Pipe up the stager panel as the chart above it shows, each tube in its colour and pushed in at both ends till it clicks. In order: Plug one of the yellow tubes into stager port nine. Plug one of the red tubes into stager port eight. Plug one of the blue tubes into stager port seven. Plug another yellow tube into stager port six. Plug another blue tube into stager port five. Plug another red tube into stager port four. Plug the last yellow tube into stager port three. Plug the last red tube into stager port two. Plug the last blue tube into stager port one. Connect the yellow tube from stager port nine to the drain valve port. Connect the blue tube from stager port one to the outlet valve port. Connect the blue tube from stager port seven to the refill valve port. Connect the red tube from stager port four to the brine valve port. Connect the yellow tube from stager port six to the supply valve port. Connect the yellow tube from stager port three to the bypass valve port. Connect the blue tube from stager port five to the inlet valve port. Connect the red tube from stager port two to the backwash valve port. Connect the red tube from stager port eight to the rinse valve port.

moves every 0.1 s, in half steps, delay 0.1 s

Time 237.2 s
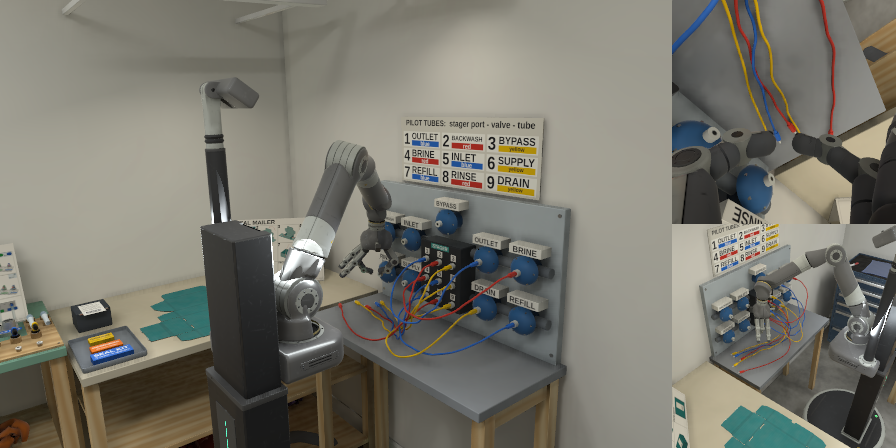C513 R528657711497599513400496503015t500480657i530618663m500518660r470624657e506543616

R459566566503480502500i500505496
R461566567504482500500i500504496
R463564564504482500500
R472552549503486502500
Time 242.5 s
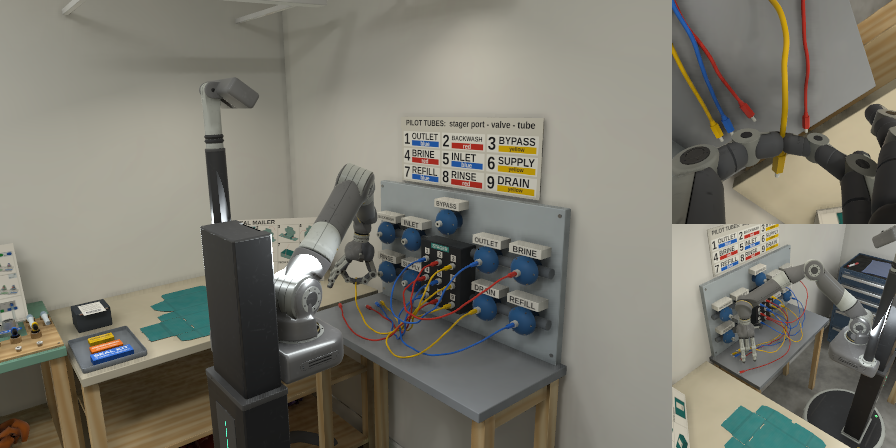C513 R512671732486599508401485508000t500488657i530595676m500506659r470595676e511558637

R528476463503536499500
R528480463501536498500
R525484464502536497500
R524488461503536495500
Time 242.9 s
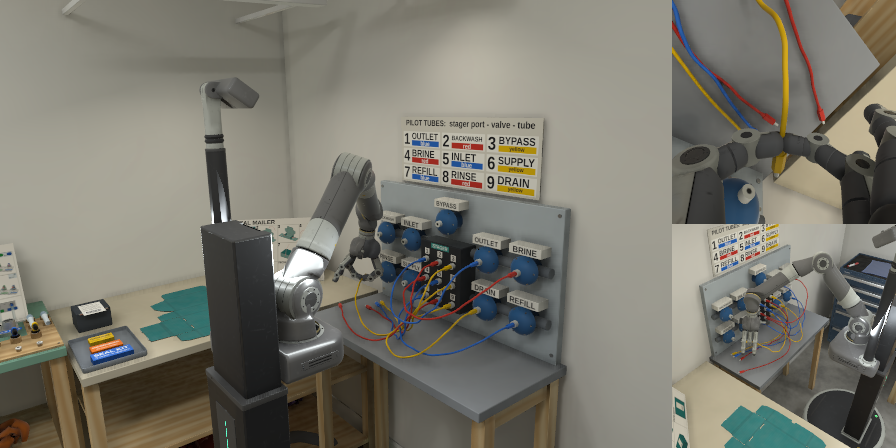C513 R518667725489598514406485532000t500488657i530595676m500506659r470595676e509552630

R526492462503536495500
R526494462503536495500
R526494462501536494500
R528494463501536494500
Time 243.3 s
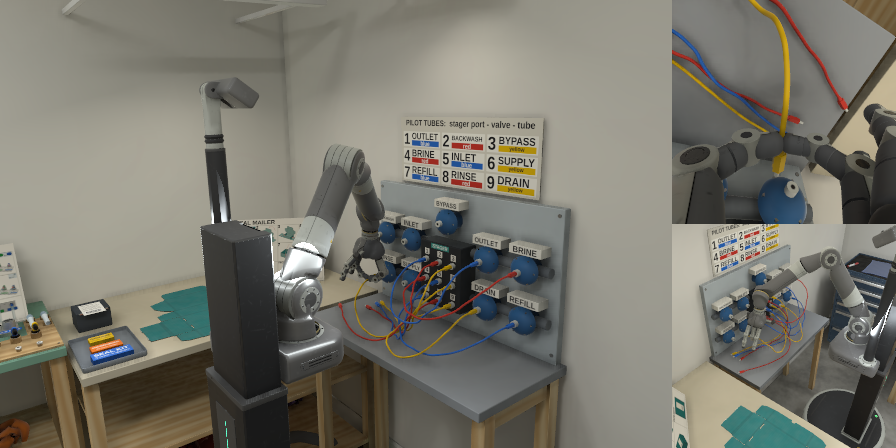C513 R524664715499598519421488560000t500488657i530595676m500506659r470595676e502543621

R531498470500534496500
R535502477499530494500
R537506493499522494500
R537510509499512497500
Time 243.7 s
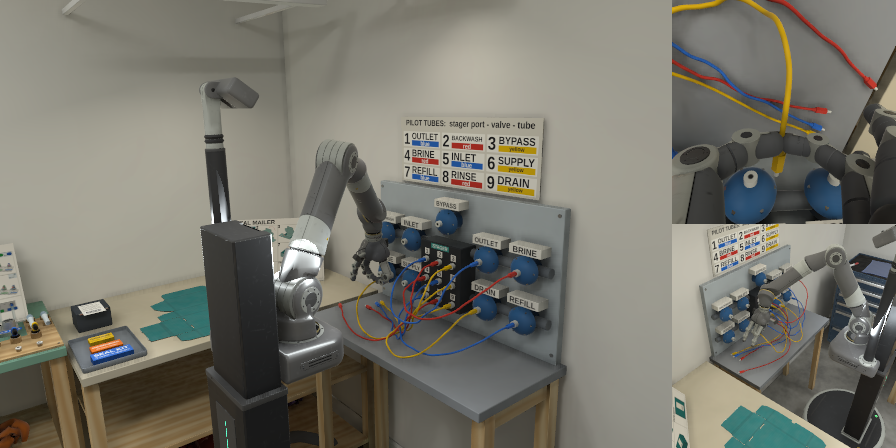C513 R532664709507598519438490578000t500488657i530595676m500506659r470595676e499542620

R531510514
R516506508501502498500
hold
hold
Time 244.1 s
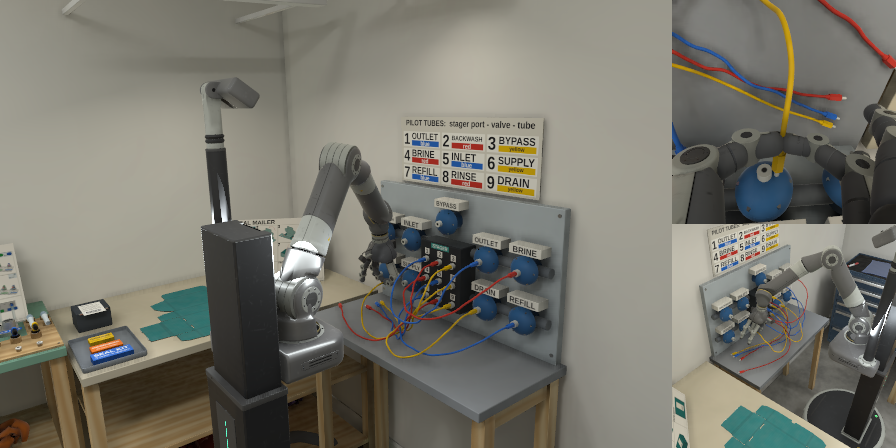C513 R537666711509598518441490580000t500488657i530595676m500506659r470595676e501544622

hold
hold
hold
R513512498
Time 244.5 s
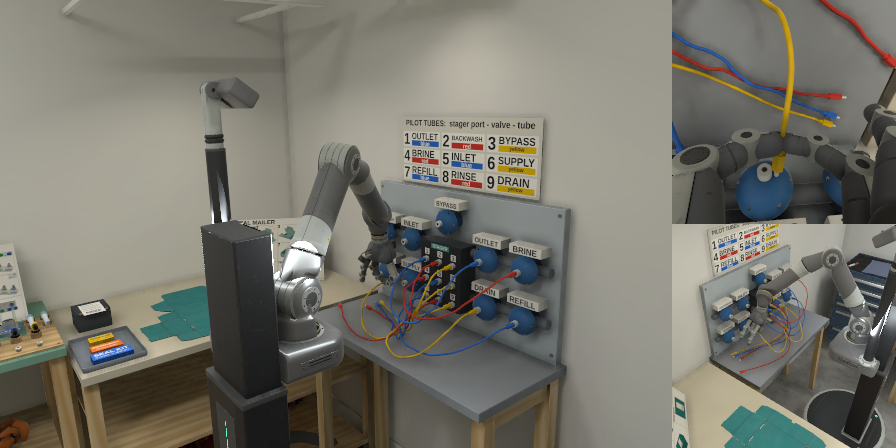C513 R537666711509598519441490580000t500488657i530595676m500506659r470595676e501543622

R526524495
R526524495
R518516497
R512508500
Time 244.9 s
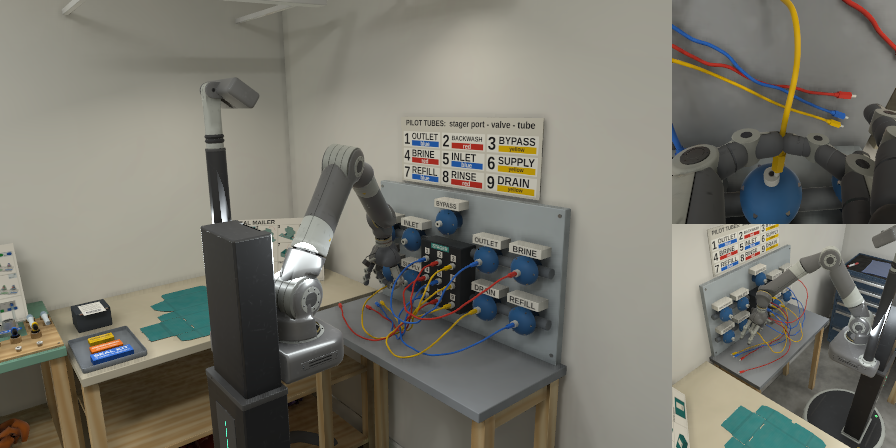C513 R542670711509598518441490580000t500488657i530595676m500506659r470595676e504546624

R508506503
R507506504
R507506504
R508500503
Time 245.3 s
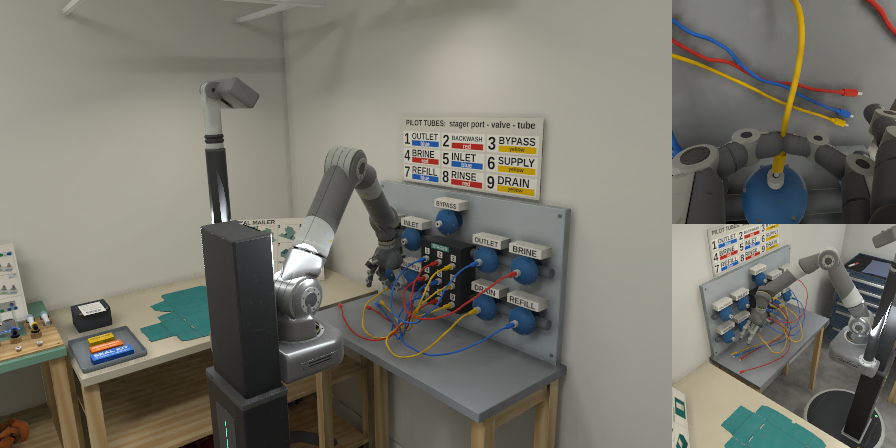C513 R544672711509598518441490580000t500488657i530595676m500506659r470595676e506547625

R509494501
R509490501
R512490500
R512494503
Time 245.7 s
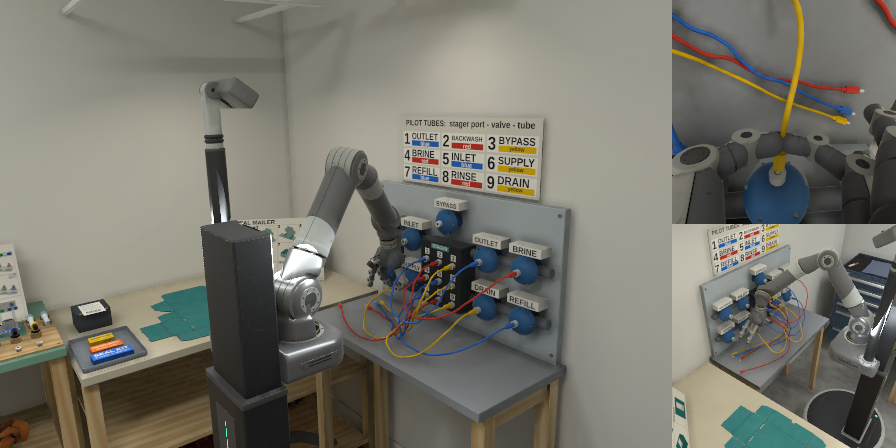C513 R545671712509598518441490580000t500488657i530595676m500506659r470595676e506547624

R515498507
R517500511e504508509
R520500513t500512493e505508510
R520500513e508508510
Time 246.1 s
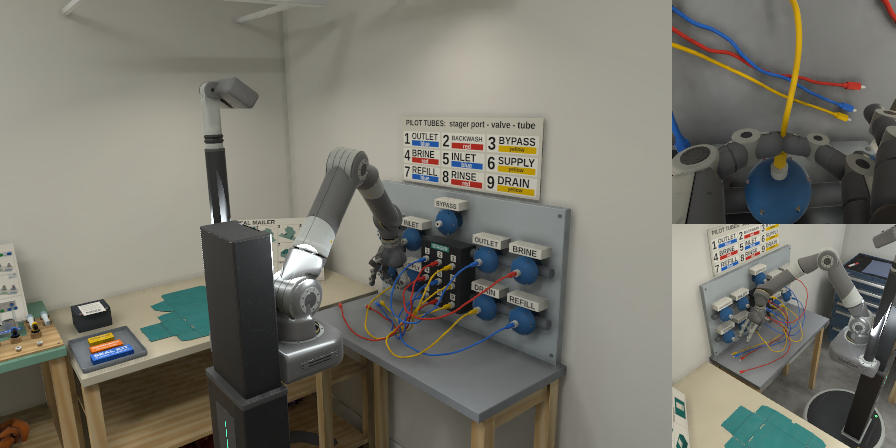C513 R547670712509598518441490580000t500488657i530595676m500506659r470595676e506548626

R520502513
hold
hold
hold
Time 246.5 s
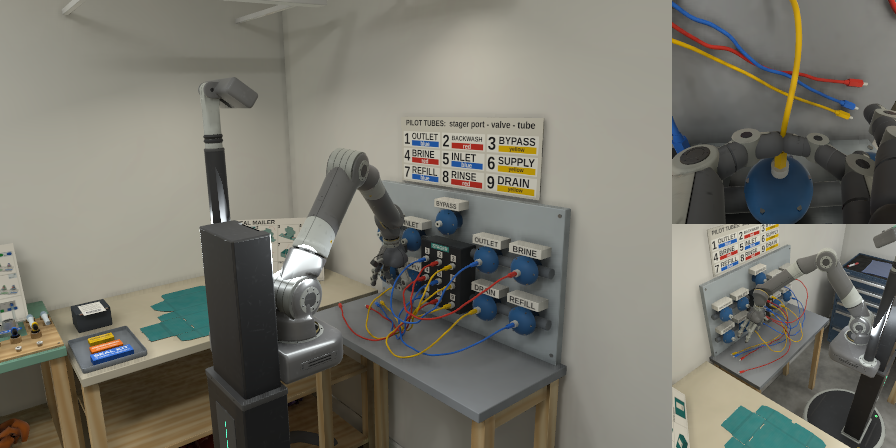C513 R548671713509598518441491580000t500488657i530595676m500506659r470595676e507548626

R503498502m500481488
R493496496t500507496i500508496m500488492r500508496
R495496497t500499499i500517491m500501498r500517491
R498498499t500492501i500528482m500510500r500522487
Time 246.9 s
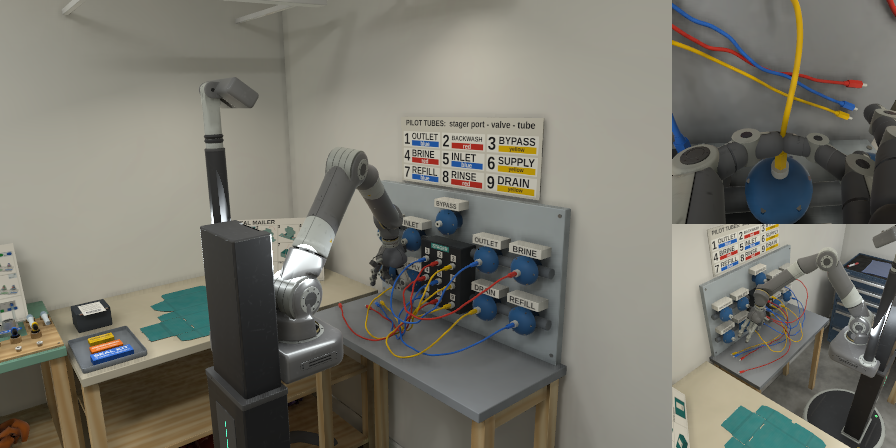C513 R547670712510598519441490580000t500488657i530596676m500506659r470596676e506547625

Rt500492500m500512500r500519487
Rt500492501i500512490m500510500r500514489
Rt500496501i500506495m500505501r500510492
Rt500499500m500501500
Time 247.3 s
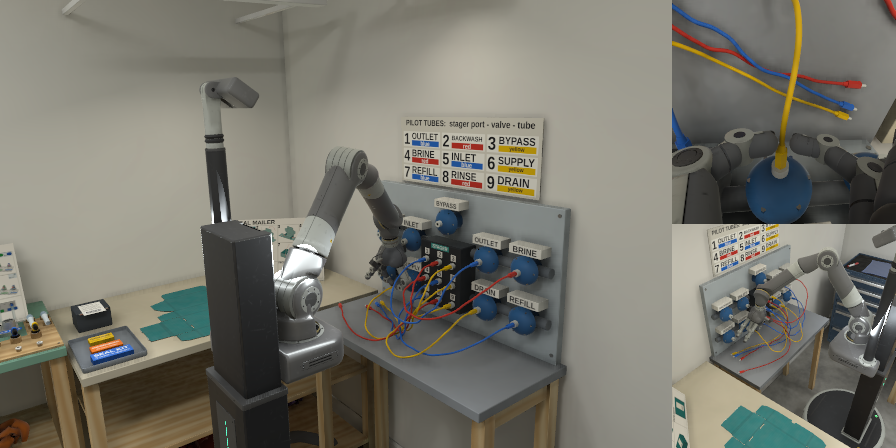C513 R547670712509598519441490580015t500480658i530622660m500519660r470620660e506547625

Rm500499500
hold
hold
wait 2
R491476492
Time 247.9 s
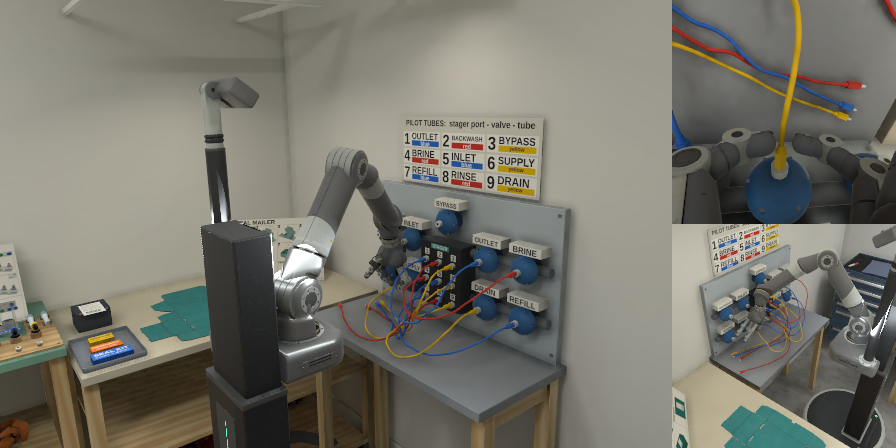C513 R546670712509598519441490580015t500480658i530625657m500518660r470625657e506547625

R483454485
R479448485
R475462494502502501500
R468488518502504501500
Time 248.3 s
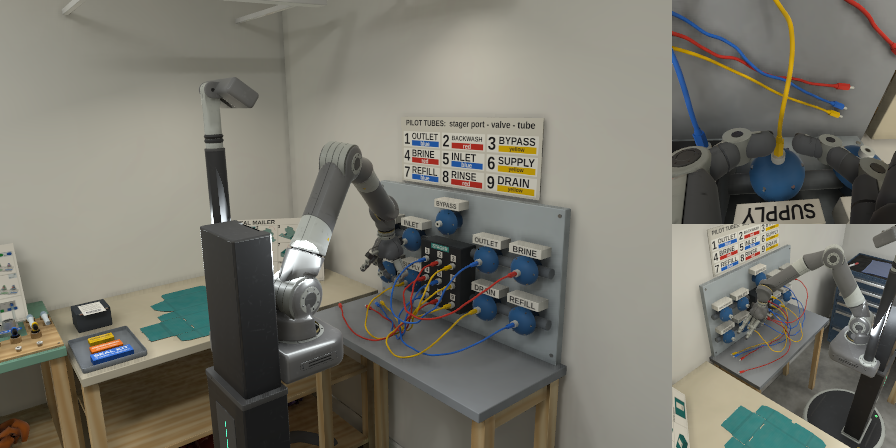C513 R542661710510598520441490580015t500480658i530625657m500518660r470625657e501542619

R460514539502506501500
R456536555504508500500
R456550564507510500500
R460562565507508500500
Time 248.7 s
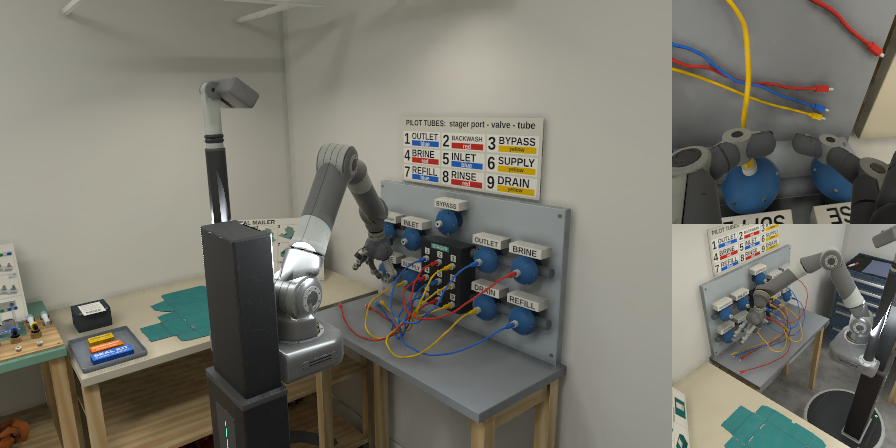C513 R534666719510597521446487583015t500480658i530625657m500518660r470625657e499544624

R467572562507508500500
R478580555509508501500
R484584549509506501500
R494586541507504500500
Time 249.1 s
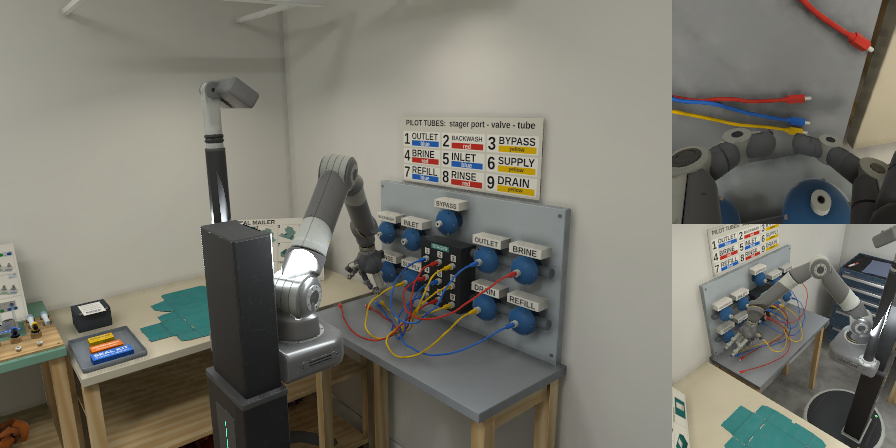C513 R527685734511596526452483586015t500480658i530625657m500518660r470625657e500556642

R502582532507502500500
R507566519
R509544508
R500522500
